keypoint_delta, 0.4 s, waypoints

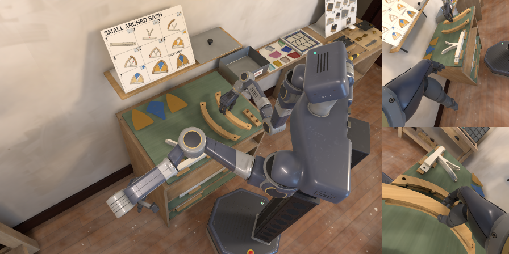R 262 1216 987, 0 100 0, -84 0 -54, 25, tips 16 25 125, 21 66 127, 3 65 129, -10 40 66, -21 39 60. L -143 1035 390, 0 100 -1, -27 -1 -96, 96, tips 15 12 123, 21 -106 124, 4 -106 125, -13 -107 122, -28 -104 102. Base. Camera 1314, 3 81 58, 100 -4 0

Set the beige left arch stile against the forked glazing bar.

R382498427489501489509501513t500523494i499489497m501490497l500500500 L500500500 B500500500
